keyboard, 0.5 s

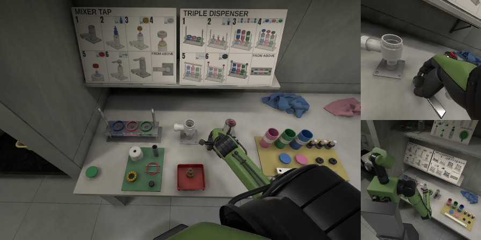R 141 729 407, -20 98 7, 33 0 94, 34, tips 16 23 124, 24 72 125, 5 71 125, -10 43 56. Base. Head -25 53. Camera 787, 0 80 60, 100 0 0

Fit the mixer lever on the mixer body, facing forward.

> d19 r90 w18 e14 l1 x15 thumb 1 4 -2 index 0 -3 -1 middle 0 -2 -1
